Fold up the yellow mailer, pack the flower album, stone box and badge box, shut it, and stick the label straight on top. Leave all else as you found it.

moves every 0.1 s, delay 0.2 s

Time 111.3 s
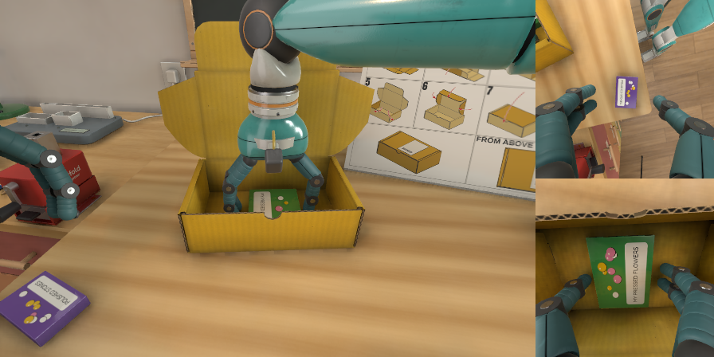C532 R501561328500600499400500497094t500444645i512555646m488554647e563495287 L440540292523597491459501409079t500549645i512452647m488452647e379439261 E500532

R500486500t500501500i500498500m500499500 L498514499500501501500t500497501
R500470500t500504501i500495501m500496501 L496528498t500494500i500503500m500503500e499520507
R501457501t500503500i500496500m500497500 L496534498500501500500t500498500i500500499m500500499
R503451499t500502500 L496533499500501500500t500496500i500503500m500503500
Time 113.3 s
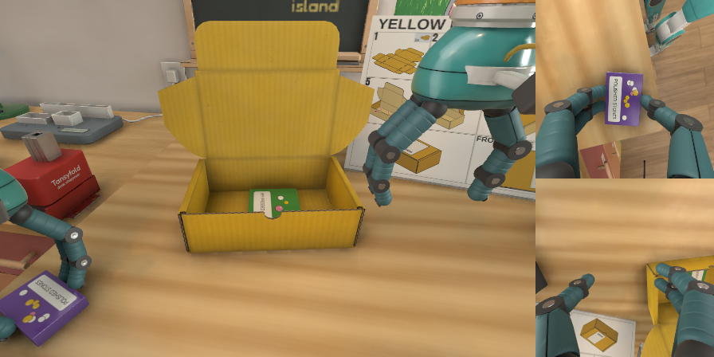C532 R542538306500600499400500505085t500448646i512550647m488550647e608485273 L437560292522597491458501409045t500529645i512467647m488466646e381453268 E500532

R550502473499504500500 L501455500500482500500
R549503473499504500500 L501460500500475500500
R549502474500504500500 L503466502500470500500
R549502474500504500500 L510477507499469500500
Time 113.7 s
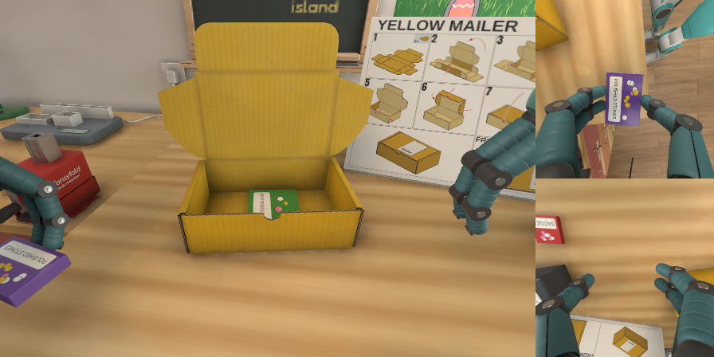C532 R563539296500600499401500511085t500448646i512550647m488550647e623480257 L438544292524597495475501403045t500530645i512468647m488467646e377445261 E500532

R549503474499504500500 L517485512499469501500e510490509
R548503475499504500500 L524493517500469501500e519491521
R547502475499504500500 L528498521500468500500e522495526
R540501479500504500500 L529499522500469499500e525497527
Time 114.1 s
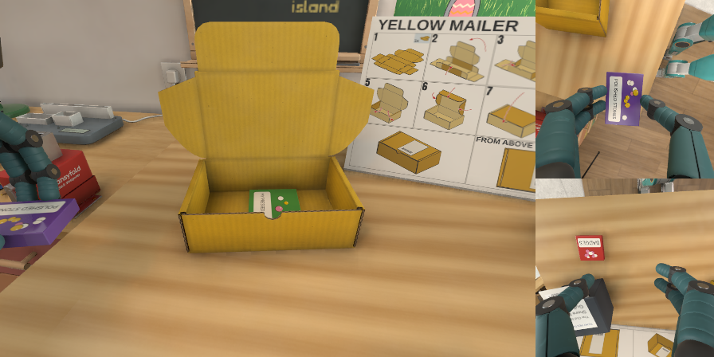C532 R584540284500600499402500518085t500448646i512550647m488550647e636466236 L443535296523597506521501402045t500530645i512468647m488467646e377439258 E500532

R531501483500503500500 L529500522500469500500e528496528
R518500491 L529500522501468500500
L529501522500468500500
R501500500 L529500523500468500500
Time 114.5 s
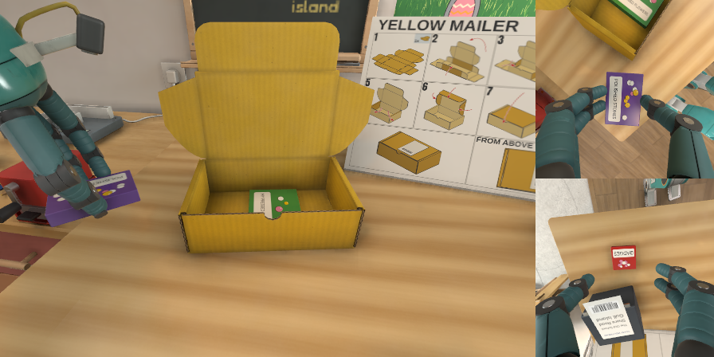C532 R600540276500600500403500522085t500448646i512550647m488550647e636447222 L456534306518597516562501421045t500530645i512468647m488467646e388437269 E500532

L529500522500468500500
L529500522501469500500e539501522
L530500522501469500500e542501520
L533501523501469500500e544505519
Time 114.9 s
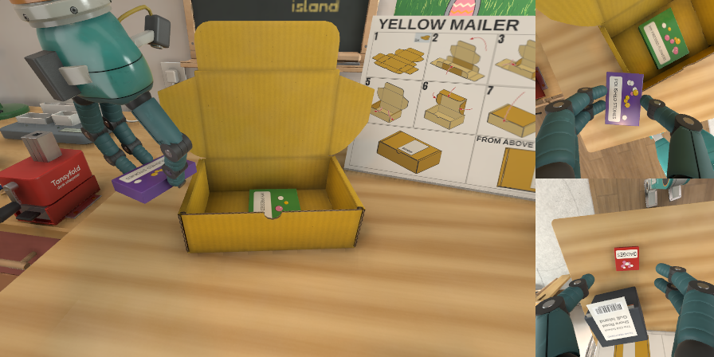C532 R601540276500600500403500522085t500448646i512550647m488550647e636445221 L468534316509597523591501459045t500530645i512468647m488467646e402438280 E500532

L537503523501471500500e547509518
L541508519500480500500e548514516
L544510516500489500500e546515511
R500500500 L539511512
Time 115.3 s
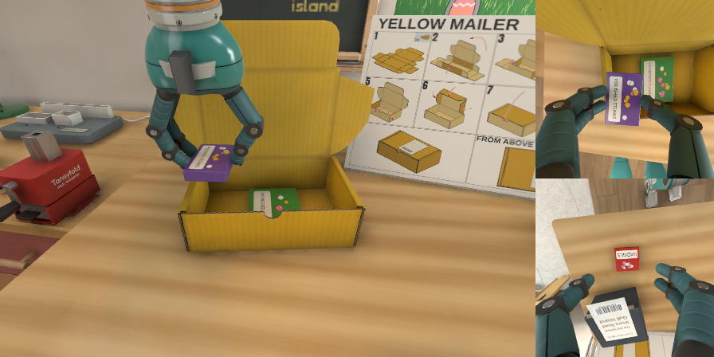C532 R601540276500600499403500522085t500448646i512550647m488550647e636445221 L483535326499597525600501501045t500530645i512468647m488467646e422440289 E500532

L531509508501499499500
L517506504
hold
hold
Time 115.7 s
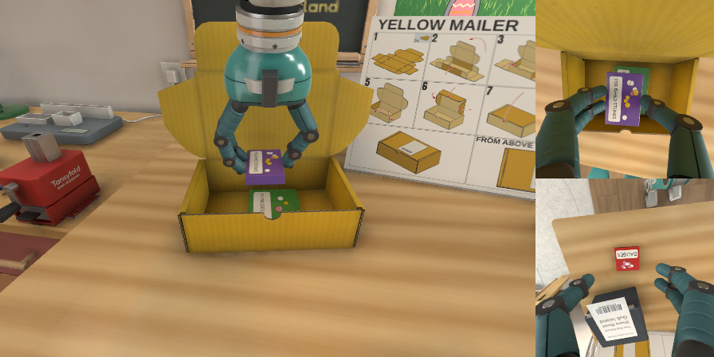C532 R601541276500600499403500522085t500448646i512550647m488550647e636445221 L498540330498597525600501507045t500530645i512468647m488467646e438447293 E500532

hold
L500500500
hold
L500505500
L500515500
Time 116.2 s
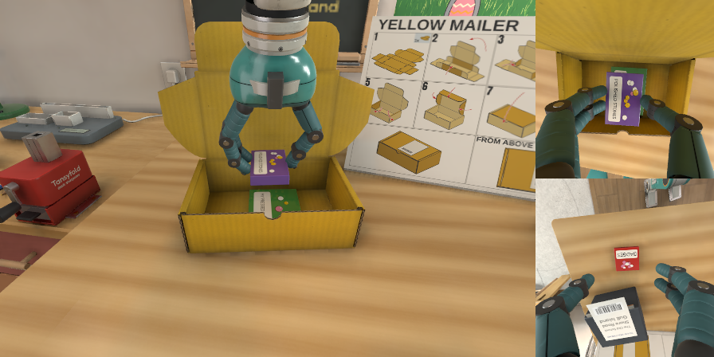C532 R601541276500600499403500522085t500448646i512550647m488550647e636445221 L498540330498597525600500507045t500530645i512468647m488467646e440448293 E500532

L500525500
L500531500
L500529500
L500523500
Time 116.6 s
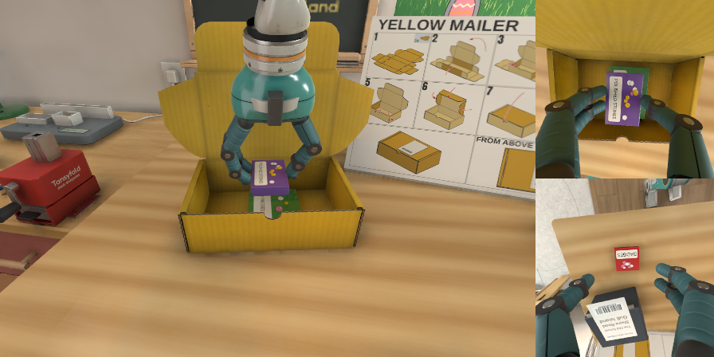C532 R601541276500600499403500522085t500448646i512550647m488550647e636445221 L498546331498597525600500507045t500530645i512468647m488467646e441452293 E500532

L500515499
L500509500
L500504500t500495499i500506499m500502500
Lt500501500i500501500m500500501
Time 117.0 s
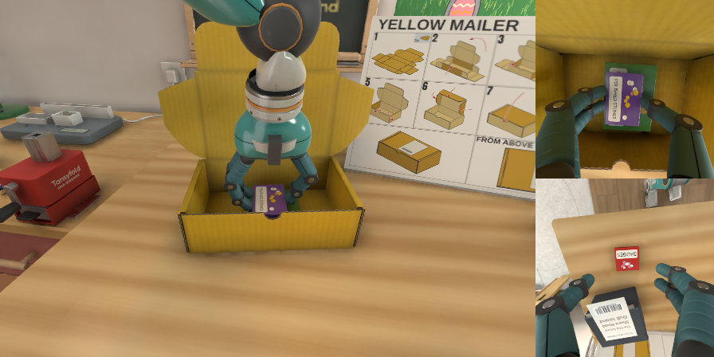C532 R601541276500600499403500522085t500448646i512550647m488550647e636445221 L498556331498597525600501507045t500530645i512468647m488467646e443458294 E500532

Lt500501500i500498500m500498500
Lt500502500i500497500m500497500
Lt500503500i500496500m500496500
Lt500510500i500492500m500492500
Lt500510500i500494500m500494500
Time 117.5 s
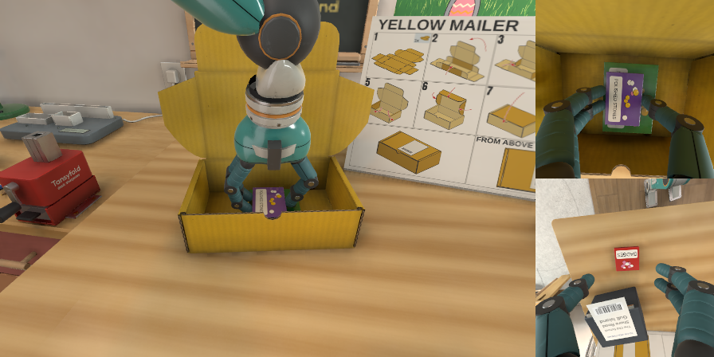C532 R601541276500600499403500522085t500448646i512550647m488550647e636445221 L498557331498597525600501507049t500532645i512466647m488465646e443459294 E500532

Lm500497500
hold
hold
L500499500
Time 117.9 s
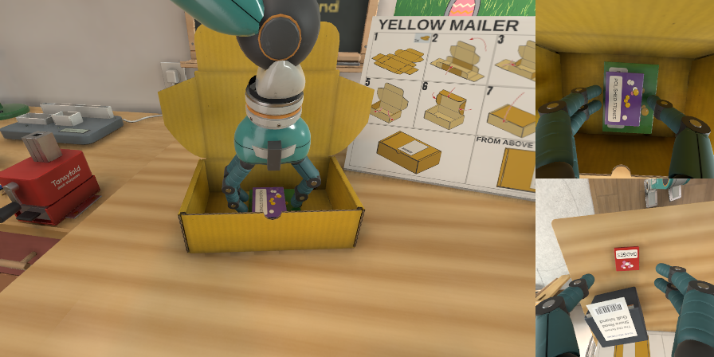C532 R601541276500600499403500522085t500448646i512550647m488550647e636445221 L498557331498597525600501507065t500541645i512460647m488459646e443459294 E500532

L500498500
L500498500
hold
hold
R499514500t500503500i500497500m500497500 L500487500t500499500
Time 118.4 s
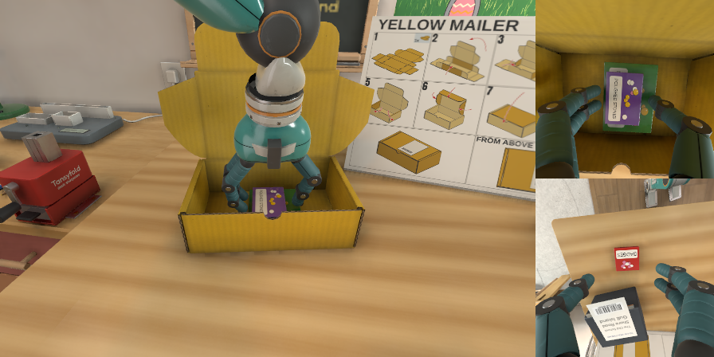C532 R601541276500600499403500522085t500448646i512550647m488550647e636445221 L498556331498597525600501507066t500542645i512459647m488459646e443459294 E500532

R497528500500499500500t500504500m500498500 L500472500t500496500i500503500m500503500
R497534500t500503500m500497500 L500459501e494470497
R498532500t500503500i500498500 L497454500t500495500i500505500m500505500
R499528500t500501500i500499500m500499500 L486455498499501501500t500495500i500505500m500505500
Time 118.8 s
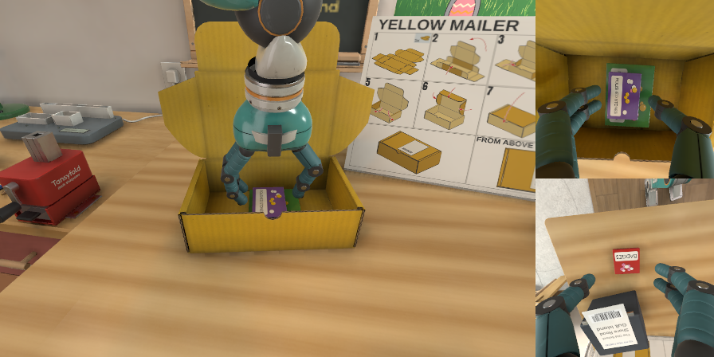C532 R600547276500600499402500522081t500450646i512549647m488549647e637450223 L498551331498597526600500507064t500541645i512460647m488459647e441455294 E500532

R499522500501499500500t500502500i500497500m500498500 L474464494499504501500t500495500i500505500m500505500
R499517500t500499500i500501500m500500499 L470477492498512501500t500495500i500505500m500505500
R499513500t500502500i500496500m500496500 L472486492497519502500t500495500i500505500m500505500
R500507500t500510500i500488500m500489500 L475491494497523503500t500495500i500505500m500505500
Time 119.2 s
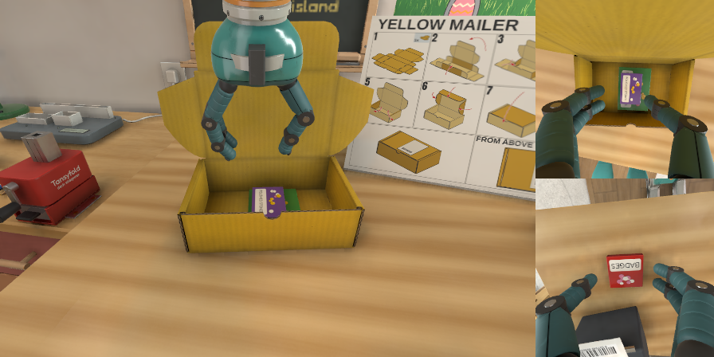C532 R600559276500600499402500521078t500452646i512547646m488547647e638461225 L493532329498597525600501504053t500535645i512465647m488465647e433442291 E500532

Rt500511500m500488500 L477492495497524503500t500495500i500505500m500505500
Rt500510500i500488500m500488500 L478493494496524503500t500495500i500505500m500505500
Rt500507500i500499500m500494500 L479493495496522503500t500496500i500505500m500505500
Rt500504500i500497500 L487496497498513502500t500497499i500503499m500502499
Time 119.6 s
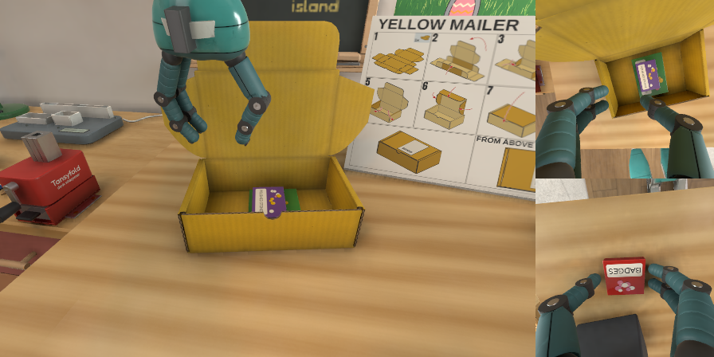C532 R600562276500600500402500521062t500460646i512538647m488539647e638463226 L481527326502598521596504473042t500530645i512470647m488470647e419438288 E500532

Rt500507498i500494499m500495499 L495499499499505501500t500499500i500502500m500502500
Rt500509498i500491499m500492499 L500500500t500497499i500503499m500502499
Lt500500501i500501500m500501500
Rt500510499i500491499m500491499 Lt500497500i500502500m500502500
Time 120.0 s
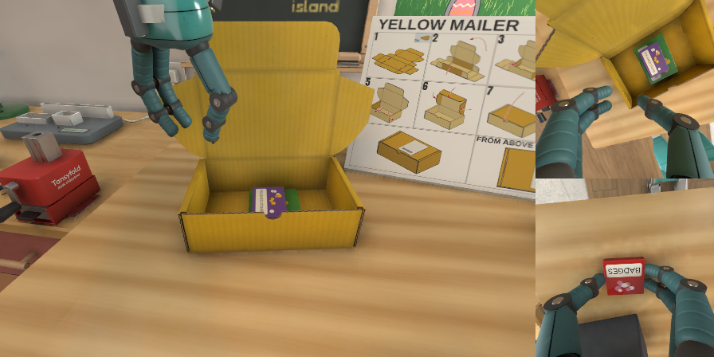C532 R600562275500600500402500521052t500465646i512534647m488534647e638463226 L476526324503598517588506453034t500525645i512475646m488474646e413438286 E500532

Rt500510498 Lt500501501i500499501m500500501
R500493500 L495498498500505500500t500499500i500500501
R500480500 L487495495498515501500t500496499i500503500m500503500e487495493
R500466500 L480493493497521502500t500499500i500501500m500501500
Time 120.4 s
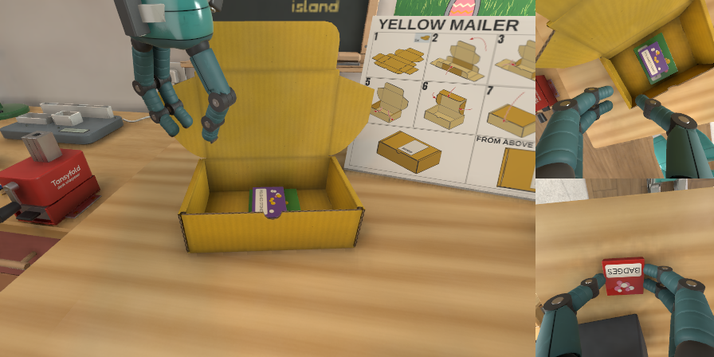C532 R600562275500600500402500521050t500465645i512533647m488533647e638463226 L476525324503598517588506452031t500524645i512476647m488476647e413438286 E500532

R499455500499499500500 L478492493497523503500t500496499i500504499m500504499
R495453503499498500500 L477492493496524503500t500500501i500502500m500502500
R486457509500497500500 L478492495496524503500t500497499i500503499m500503499
R475471516500496500500 L478493495497524503500t500501500i500500501m500501500
